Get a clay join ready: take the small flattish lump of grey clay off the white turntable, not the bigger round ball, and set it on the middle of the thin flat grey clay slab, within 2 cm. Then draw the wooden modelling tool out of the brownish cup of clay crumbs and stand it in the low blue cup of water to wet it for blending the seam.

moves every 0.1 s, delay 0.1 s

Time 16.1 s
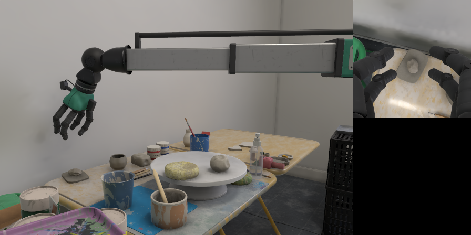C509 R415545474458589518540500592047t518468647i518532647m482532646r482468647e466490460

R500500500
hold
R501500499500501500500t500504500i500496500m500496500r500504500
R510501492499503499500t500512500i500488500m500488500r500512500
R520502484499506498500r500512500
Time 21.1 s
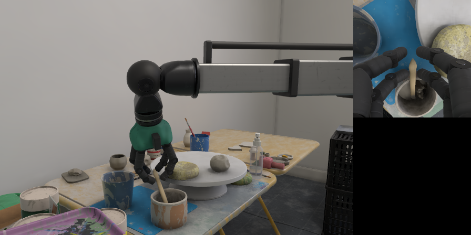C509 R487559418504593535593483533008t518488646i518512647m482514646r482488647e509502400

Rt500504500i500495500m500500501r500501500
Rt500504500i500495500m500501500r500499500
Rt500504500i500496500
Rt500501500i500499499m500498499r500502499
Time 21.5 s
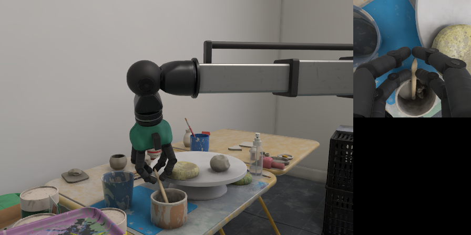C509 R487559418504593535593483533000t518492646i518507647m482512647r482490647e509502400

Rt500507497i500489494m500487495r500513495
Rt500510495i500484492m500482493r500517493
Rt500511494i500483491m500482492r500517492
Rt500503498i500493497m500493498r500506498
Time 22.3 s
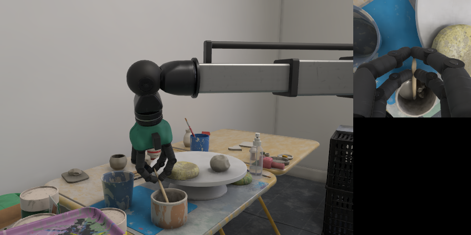C509 R487559418504593535593483533000t518492646i518505646m482510646r482493646e509501400

R500481500t500502499e499482499
R500475500e499478498
R500471500e498478496
R500472500e498479497
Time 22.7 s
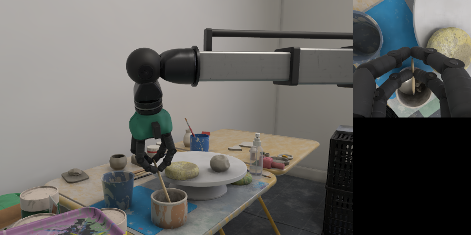C509 R487550418504593536593483533000t518492646i518505646m482509646r482493646e509492400

R500474500e499479499
R500474500e499479500
R500474500e499479499
R500475500e499479500
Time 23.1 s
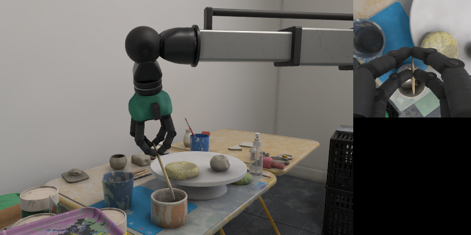C509 R487540418505593537593483533000t518492646i518505646m482509646r482493646e509482399

R500480500e499479503
R500488500e499487503
hold
hold
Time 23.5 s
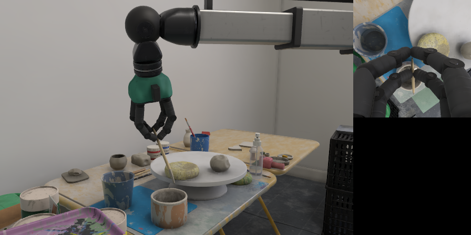C509 R487533418504593535593483533000t518492646i518505646m482509646r482493646e509476400

hold
hold
R494501502499496501500
R487502504499492502500
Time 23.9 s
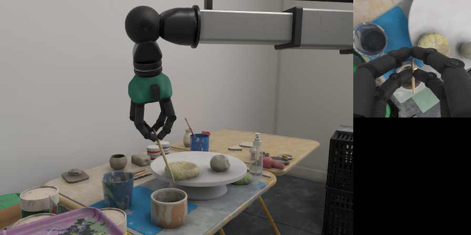C509 R486534418503594535592484535000t518492646i518505646m482509646r482493646e509476401

R482502506498489504500
R479501506498487505500
R478500506498486505500
R477500506499485506500
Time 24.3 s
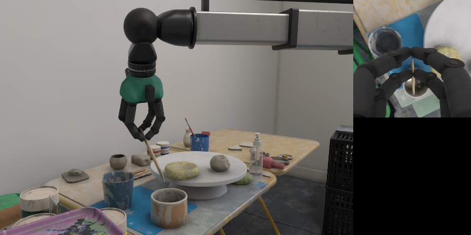C509 R477534420491594532585491553000t518492646i518505646m482509646r482493646e507476405

R477498508499485506500t500503499
R478498507500486506500
R478497507501486506500
R478496506501486506500
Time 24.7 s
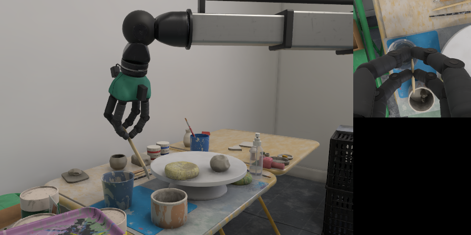C509 R466533424476593528571498570000t518492646i518505646m482509646r482493646e506476409

R478495507501486507500
R478495507501486507500
R480495507502487506500
R482495505503489506500
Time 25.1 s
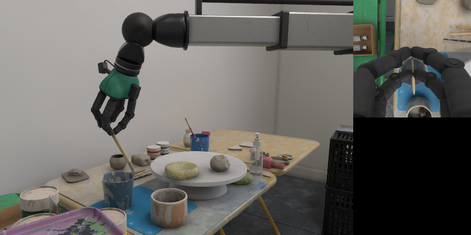C509 R456531426462589523555502584000t518492646i518505646m482509646r482493646e505476415

R486495504502491505500
R490496503501494503500
R495498502
Rt500502499
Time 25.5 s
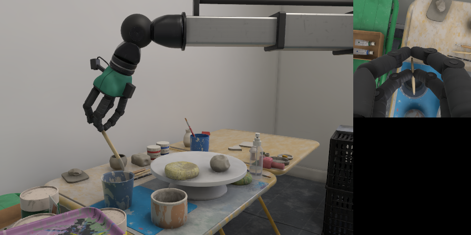C509 R451529428455587521546503588000t518492646i518505646m482509646r482493646e504476417

hold
hold
hold
R500502500
R500508500e501508500
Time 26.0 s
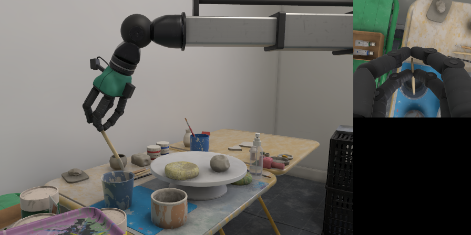C509 R451530428455587521547503588000t518492646i518505646m482509646r482493646e504476417

R500516500e501516500
R500523500e499520500
R500527500e498522501
R500527500e498522501
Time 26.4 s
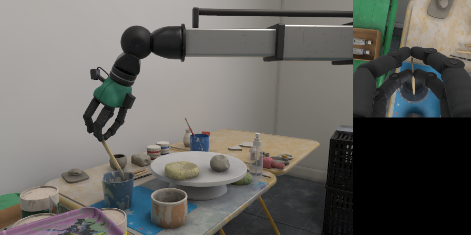C509 R451538428456587521547503588000t518492646i518505646m482509646r482493646e503485417

R500526500e499521501
R500525500501499502500e500521500
R500524500e500521500
R500521500e502521499
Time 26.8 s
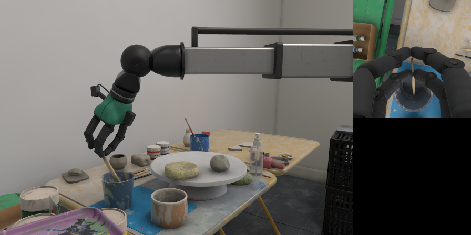C509 R451548428456587520546503589000t518492646i518505646m482509646r482493646e504495417

R500514500e502515498
hold
R500499500
hold
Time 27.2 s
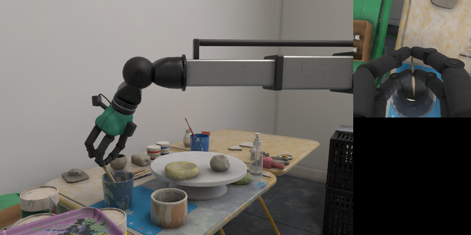C509 R451552428454587521546503589000t518492646i518505646m482509646r482493646e504499417

hold
hold
Rt500499499i500501499m500500499r500500499
Rt500492500i500510500m500507500r500492500
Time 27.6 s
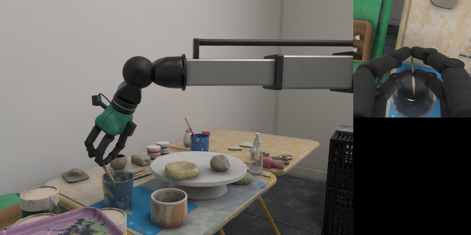C509 R451552428454587521546503589000t518492646i518505646m482509646r482493646e504499417

Rt500487501i500516501m500512501r500486501
Rt500488501i500516501m500512501r500486501
Ri500509501
Ri500504500r500496500
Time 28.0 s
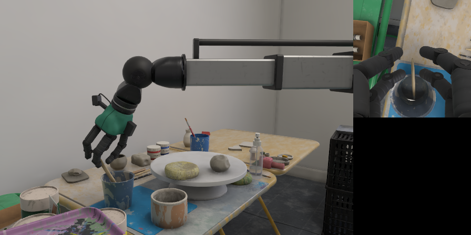C509 R451552428454587521546503589026t518479647i518521647m482520647r482479647e504499417

hold
hold
hold
R500498500
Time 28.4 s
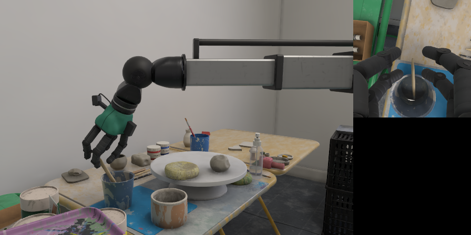C509 R451552428454587521546503589028t518478647i518522647m482522647r482478647e504499417

R500492500e500492499
R500485500e500485499
R500478500e502481499
R500473500e503479498
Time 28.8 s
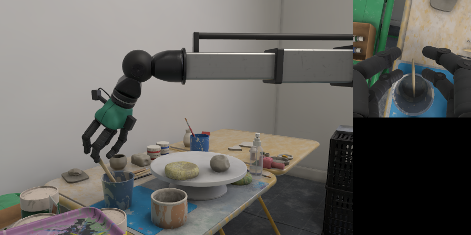C509 R451546428454586521546503589028t518478647i518522647m482522647r482478647e504493417

R500473500e503478498
R500474500e502479499
R500474500e501479499
R500478500e498479500
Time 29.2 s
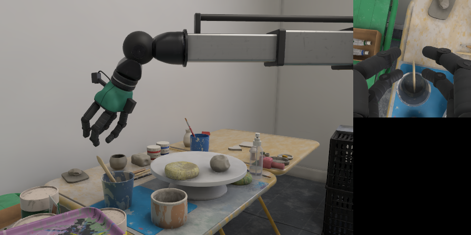C509 R451535428453586522546503589028t518478647i518522647m482522647r482478647e505483416

R500486500e496484501
hold
hold
hold
